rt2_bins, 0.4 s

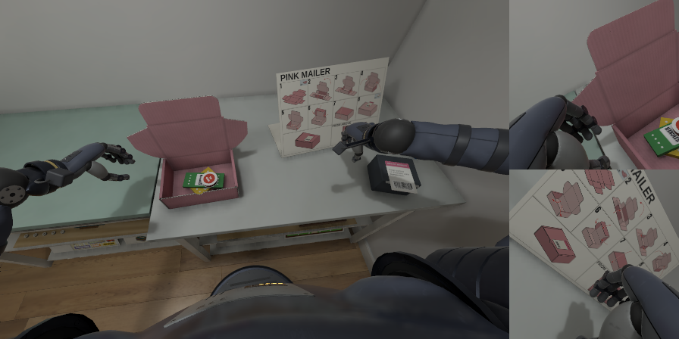R 459 -381 932, 5 -25 -97, 100 -4 6, 54, tips 15 12 124, 21 81 125, 4 81 125, -12 82 121, -27 84 109. L 464 284 978, 17 -35 -92, -96 16 -23, 29, tips 15 -24 124, 21 -69 126, 4 -69 125, -12 -70 121, -28 -72 109. Base. Head -9 56. Camera 120 -12 1411, 55 -9 -83, -16 -99 0

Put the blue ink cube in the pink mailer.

0 133 56 123 127 130 69 111 128 128 128 128 128 128 128 128 128 128 128 128 128 128 128 145 141 138 85 140 159 177 128 128 128 128 128 128 128 128 128 128 128 128 128 128 128 128 128 128 128 128
